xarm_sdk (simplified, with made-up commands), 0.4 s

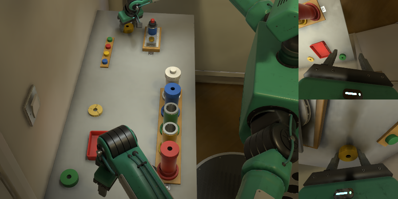R 697 -491 18, 26 -24 -94, 67 74 0, 58. L 474 398 211, 17 -4 -99, 25 97 0, 71. Camera 267 815 1085, 15 -63 -76, -97 -24 1
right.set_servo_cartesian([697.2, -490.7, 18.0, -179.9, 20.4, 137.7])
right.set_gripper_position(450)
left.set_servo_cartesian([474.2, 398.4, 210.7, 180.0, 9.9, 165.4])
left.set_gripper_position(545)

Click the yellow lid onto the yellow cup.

right.set_servo_cartesian([692.3, -481.3, 53.1, -179.8, 20.4, 137.7])
right.set_gripper_position(373)
left.set_servo_cartesian([474.5, 398.2, 210.5, 180.0, 9.8, 165.4])
